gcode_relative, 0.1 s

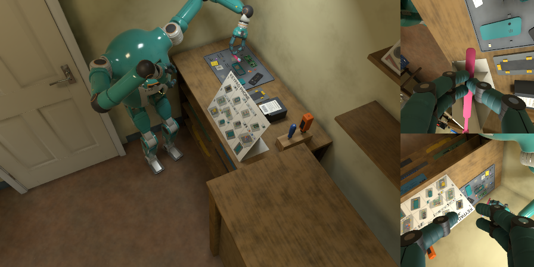R 416 -31 1297, -23 64 -73, -71 40 57, 24, tips 0 -21 146, 12 20 147, -12 20 147. L 296 492 1074, 18 -52 -84, 62 72 -31, 0, tips 0 8 145, 12 -5 147, -12 -5 147. Base. Camera 1301 -563 2275, -46 35 -82, 64 77 -3

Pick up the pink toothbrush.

T1 G91 G1 X5.4 Y7.0 Z4.1 A3.7 B-1.7 C2.6 S24.0
T2 G91 G1 X11.3 Y-22.9 Z13.5 A-3.6 B-2.8 C-1.9 S0.0
